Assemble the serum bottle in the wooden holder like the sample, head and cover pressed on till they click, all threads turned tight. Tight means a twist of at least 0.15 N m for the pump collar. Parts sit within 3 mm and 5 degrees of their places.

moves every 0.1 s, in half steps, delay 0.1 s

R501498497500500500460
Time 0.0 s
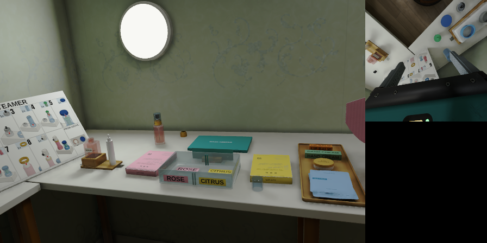C514 R351530450500600500423500436110

R512504504503504503460
R534514515507510506460
R563528529513518510460
R590540544520526513476
R611550553526532516500
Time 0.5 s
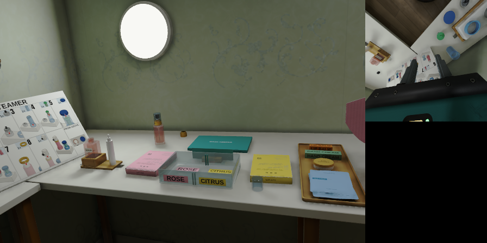C514 R359533453496600505419500442040

R622552557528536517500
R625554560529538514500
R628556563531538513500
R630556563532538511500
R632556562532538511500
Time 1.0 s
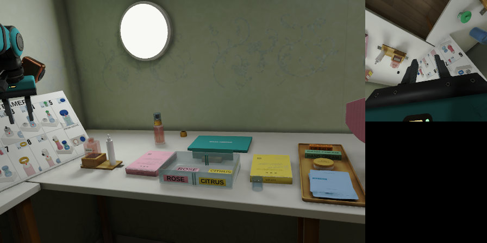C514 R383544465489596526407499463040

R632554562533538508500
R632554562533538506500
R634554561534538504500
R634554561536538503500
R628552557533536502500
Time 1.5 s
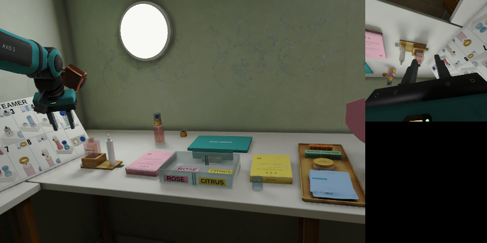C514 R408556478493588548401499488040

R618546552530532501500
R599536543525528499500
R577528532518522497500
R550516519514514497500
R528508511
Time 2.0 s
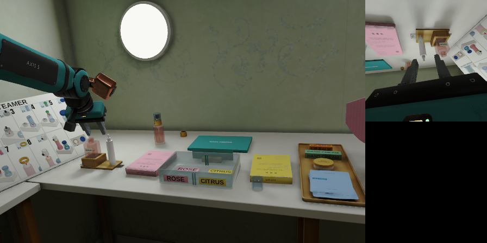C514 R427563486503579561400500505040

hold
R504498500502502499500
hold
R499498498
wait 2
R500502506
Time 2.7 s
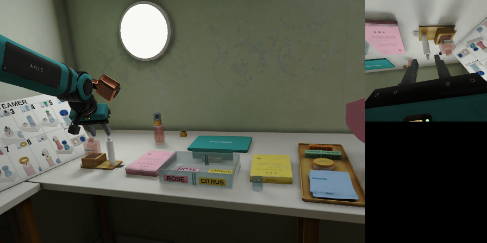C514 R428564487504578563400500507040

R501510523
R502518544
R505526561
R504532565
R504532565
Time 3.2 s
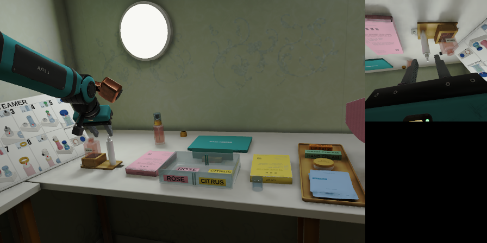C514 R429568495504578563400500507040

R502530555
R502526542
R501518525
R501508513
hold
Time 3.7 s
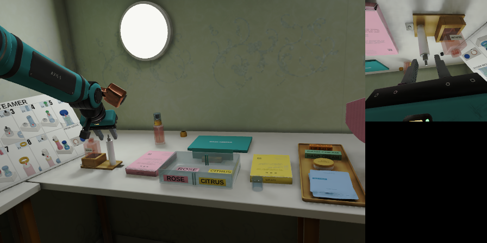C514 R429573504504578563400500507040

hold
R499498498500500500460
hold
hold
hold
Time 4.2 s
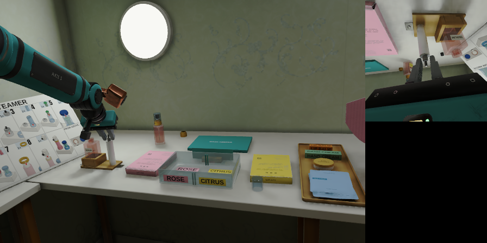C514 R429573504504578563400500507011

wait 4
R500494496
hold
hold
hold
R500492496
R500472496
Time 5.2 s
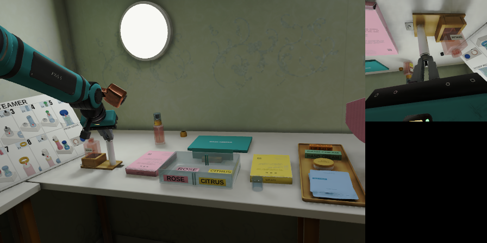C514 R429573504504578563400500507011

R500446496
R499412498
R499386498
R497372499
R489374500
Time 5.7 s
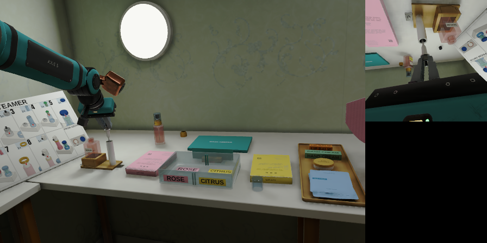C514 R429557504504578562400500507011

R465400510
R436434519
R416470527
R410492529
R423506524
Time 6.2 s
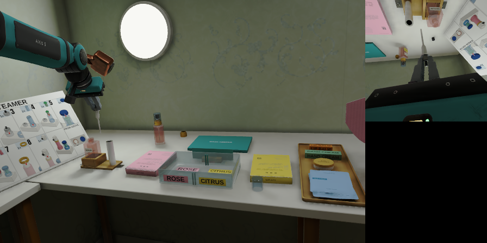C514 R418545508505578562400501507011

R440510517
R462508508
hold
hold
hold
